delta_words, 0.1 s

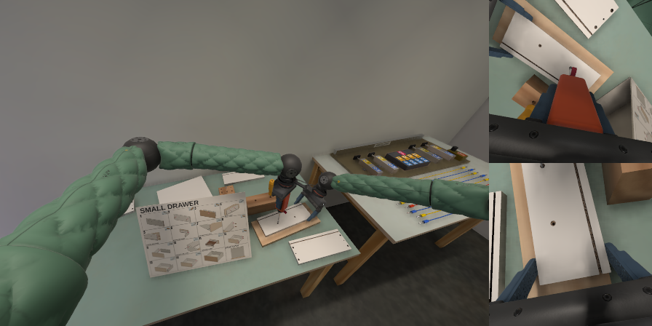R 304 764 551, -46 87 -19, -37 0 93, 100. L 161 605 478, 1 100 0, -70 0 -71, 42. Base. Camera 799, 0 63 78, 100 0 0

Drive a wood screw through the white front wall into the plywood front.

R right 0 tipaway 0 close 10 L down 5 near 1 close 10 B500500500
